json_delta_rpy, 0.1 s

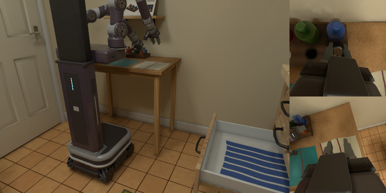R 451 -300 954, 64 -4 -77, -7 -100 -1, 38. L 619 -83 838, 64 -13 -76, -20 -98 0, 31. Base. Camera -1068 -939 1167, 83 41 -38, 44 -90 -2

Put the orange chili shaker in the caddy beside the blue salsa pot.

{"left": {"grip": 0.55}}
